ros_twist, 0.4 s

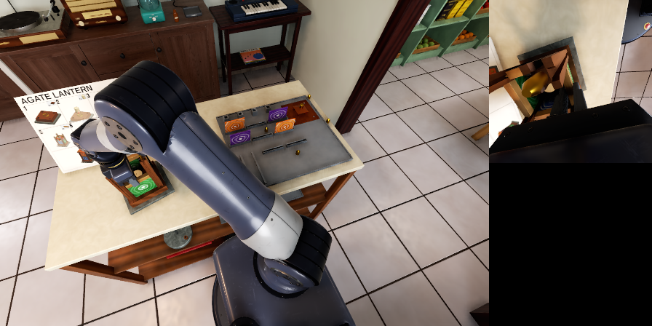R 446 362 130, 0 -1 -100, -97 -25 0, 13. Base. Camera 7 132 757, 52 -18 -84, -33 -94 0

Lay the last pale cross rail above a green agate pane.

twist: {linear: {x: 0.000, y: 0.000, z: 0.000}, angular: {x: 0.00, y: 0.00, z: 0.00}}
gripper: {position: 0.028}
cmd_vel: {linear: {x: 0.000, y: 0.000}, angular: {z: 0.000}}
